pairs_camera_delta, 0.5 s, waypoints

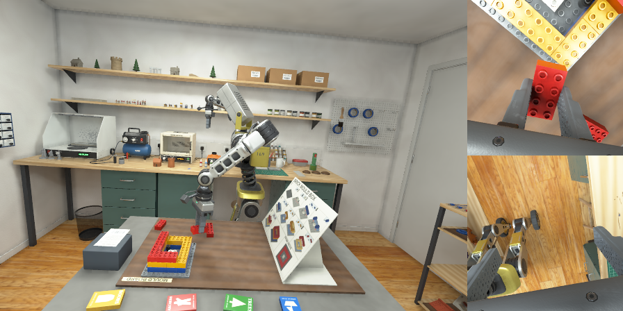R -198 -228 1662, -7 98 18, -1 -19 98, 110. L -137 289 854, -14 98 15, -50 -20 84, 30. Base. Camera 1379, 7 -98 -18

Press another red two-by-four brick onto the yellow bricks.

R: position x=+0 y=+0 z=+0 | L: position x=-89 y=-12 z=-6 rotation rx=-0.7 ry=+23.3 rz=+0.4 grip=-10 | base forward=+0 left=+0 turn_left=+0.0
